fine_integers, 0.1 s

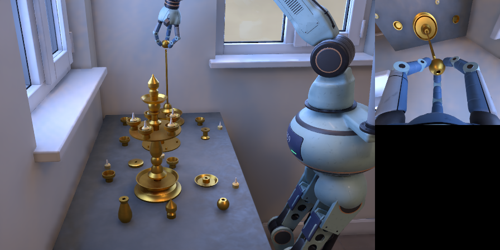R 527 -377 356, 18 -20 -96, 76 -60 27, 30, tips 0 -23 146, 19 11 146, -21 12 147. Base. Camera 521 1183 648, -5 -92 -39, -100 5 -1
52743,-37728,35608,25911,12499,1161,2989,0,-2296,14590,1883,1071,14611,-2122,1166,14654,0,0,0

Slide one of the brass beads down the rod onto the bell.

52744,-37731,35121,25913,12501,1165,1543,-100,-1099,14091,561,485,14010,-411,79,13848,-1,4,0
